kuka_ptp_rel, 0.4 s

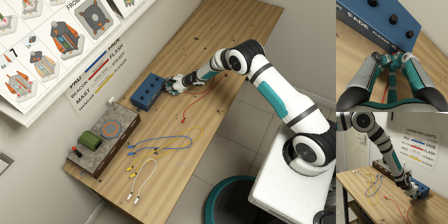R joints 26 72 79 122 23 -36, 764 -242 55, 72 3 -70, -18 -96 -23, 8, tips 0 -11 146, 10 -3 145, 6 9 145, -7 12 147, -12 -6 146. Torso joints 873. Base. Camera 265 502 1190, 31 -44 -84, -85 -52 -4

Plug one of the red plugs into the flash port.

PTP_REL {A1 1.12, A2 3.95, A3 2.30, A4 18.14, A5 16.00, A6 -17.35}
GRIP(0.0)
